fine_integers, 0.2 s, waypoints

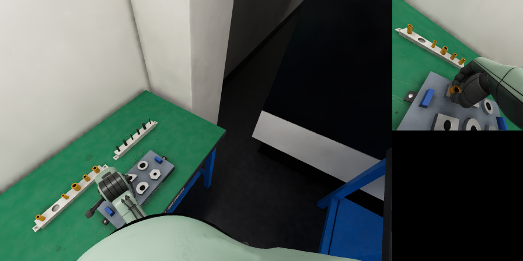R 505 167 66, 1 0 -100, 93 36 1, 20, tips 20 36 148, 31 75 150, 8 77 150, -13 51 67. Base. Camera 100 -31 819, 58 -26 -77, -41 -91 0
50483,16708,6620,17750,25823,76,2044,1975,3633,14828,3072,7525,14993,826,7651,14968,-1348,5073,6747,0,0,0

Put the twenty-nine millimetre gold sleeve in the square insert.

50487,16710,6562,17750,25820,81,579,1975,3933,14728,3072,7275,14943,826,7401,14868,-1346,5077,6738,26,0,4
